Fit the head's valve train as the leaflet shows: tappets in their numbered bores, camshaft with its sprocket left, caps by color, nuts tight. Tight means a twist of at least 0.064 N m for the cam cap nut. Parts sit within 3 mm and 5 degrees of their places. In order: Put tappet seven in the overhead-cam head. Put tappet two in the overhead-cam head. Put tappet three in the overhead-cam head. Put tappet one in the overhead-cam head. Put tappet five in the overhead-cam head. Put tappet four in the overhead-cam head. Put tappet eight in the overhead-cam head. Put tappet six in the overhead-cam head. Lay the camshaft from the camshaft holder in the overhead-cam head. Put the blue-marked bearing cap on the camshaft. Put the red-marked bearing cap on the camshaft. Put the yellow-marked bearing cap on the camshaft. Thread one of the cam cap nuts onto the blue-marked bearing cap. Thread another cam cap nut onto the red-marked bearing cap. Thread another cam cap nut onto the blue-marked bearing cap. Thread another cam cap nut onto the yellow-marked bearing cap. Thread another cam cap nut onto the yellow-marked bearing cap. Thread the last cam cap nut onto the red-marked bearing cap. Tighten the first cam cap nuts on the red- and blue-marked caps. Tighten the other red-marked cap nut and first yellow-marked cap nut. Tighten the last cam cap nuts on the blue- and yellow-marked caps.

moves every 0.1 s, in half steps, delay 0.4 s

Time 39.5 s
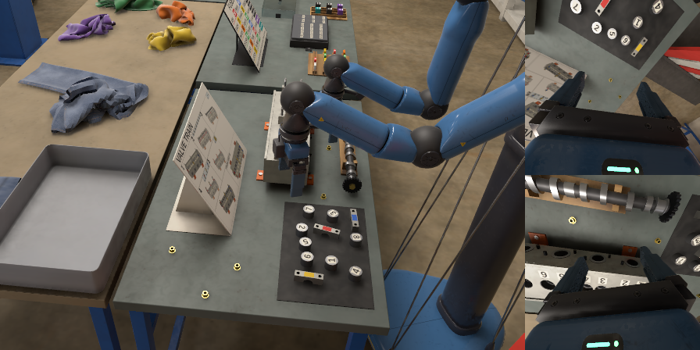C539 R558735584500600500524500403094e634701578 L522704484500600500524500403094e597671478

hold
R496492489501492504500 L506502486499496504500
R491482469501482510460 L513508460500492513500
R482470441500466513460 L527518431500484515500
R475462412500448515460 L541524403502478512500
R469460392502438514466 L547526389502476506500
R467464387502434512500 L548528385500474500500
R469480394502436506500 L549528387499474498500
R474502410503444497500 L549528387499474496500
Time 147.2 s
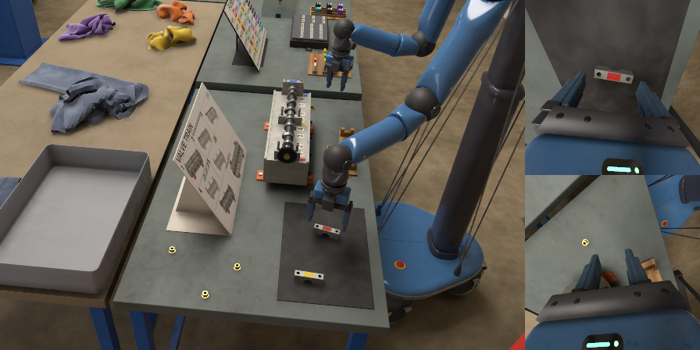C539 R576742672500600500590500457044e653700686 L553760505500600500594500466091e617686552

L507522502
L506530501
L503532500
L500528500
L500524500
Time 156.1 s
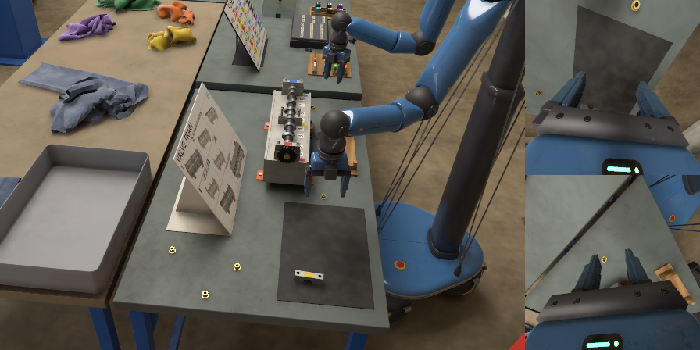C539 R575743690500600500580500440044e653700688 L552741511500600500600500504091e618688555

R499500516500504500500 L537538433500496500500
R501500514500504500500 L524526455500496500500
L510510477
R500500503
hold
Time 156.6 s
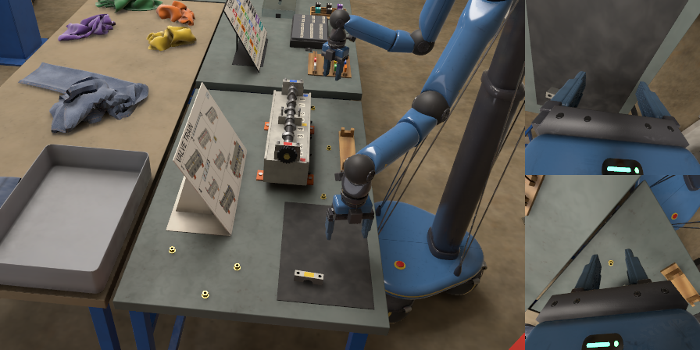C539 R575743695500600500577500436044e653700689 L566756487500600500599500510091e620684543

L500500503
hold
hold
hold
hold
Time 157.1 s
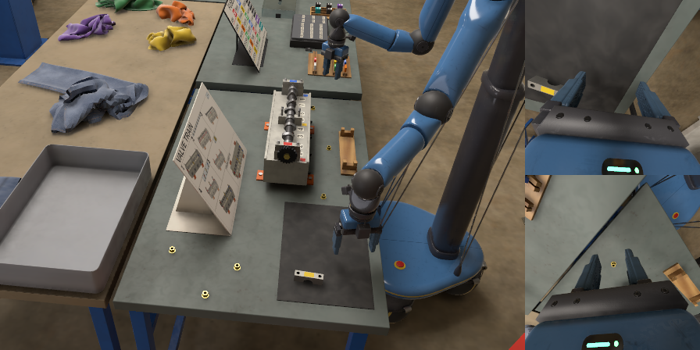C539 R575743697500600500576500435044e653700690 L569760480500600500599500512091e620682538

R500500500
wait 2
B500501500
B499506497
L502500499 B498514491
B498524484
B497532479
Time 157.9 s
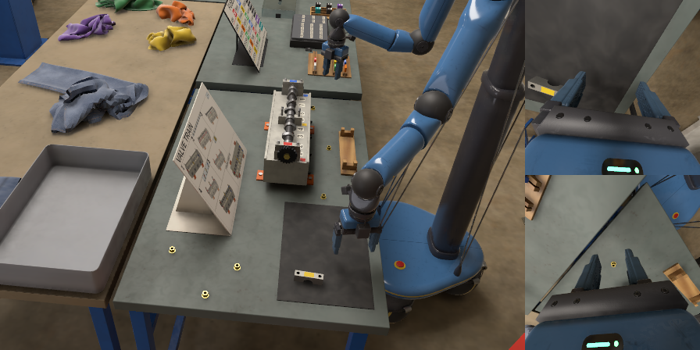C539 R575743697500600500576500435044e653700690 L569760481500600500599500512091e620682539

B496539474
B495543471
B496545470
B496545470
B496542471
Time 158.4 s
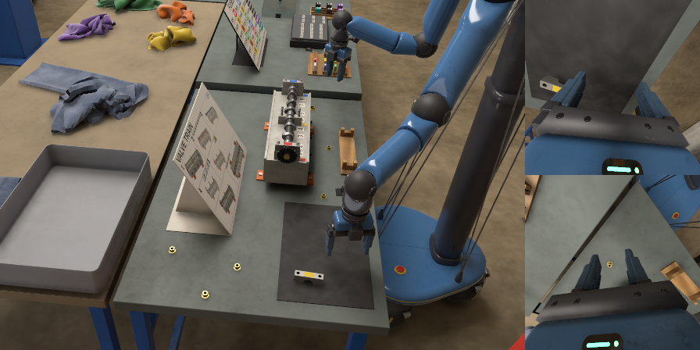C539 R578743692500600499573500432044e655700681 L563759477500600500600500507091e616682532

B496538475
B497531480
B498522485
B498512491
hold
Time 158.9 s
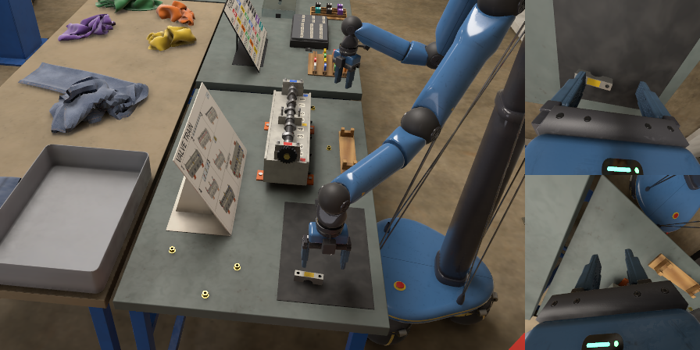C539 R585743678500600500565500424044e660700660 L545760466500600500600500496091e604682516

hold
hold
R500500500
hold
hold
